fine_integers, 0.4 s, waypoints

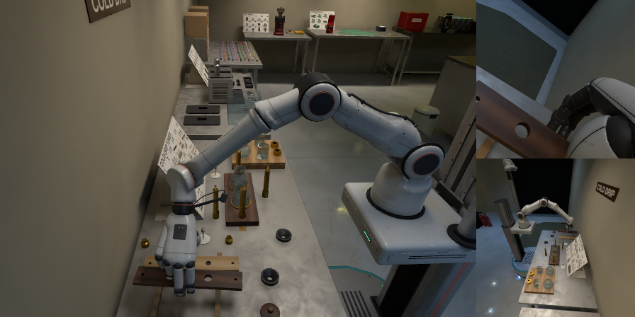R 705 142 90, 1 0 -100, 9 100 0, 50, tips 22 30 176, 34 102 178, 9 102 178, -14 58 84, -30 58 75. Base. Camera 618 702 840, -7 -85 -53, -100 6 3
70549,14172,9013,1385,31274,-10,5018,2173,3023,17625,3356,10163,17789,932,10178,17775,-1361,5764,8370,-3024,5782,7540,0,0,0

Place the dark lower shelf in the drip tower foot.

68089,8043,13567,4679,31031,30,3569,2354,5385,17097,3236,8970,17547,850,8989,17440,-1420,6010,7986,-3041,5907,7273,2,4,1
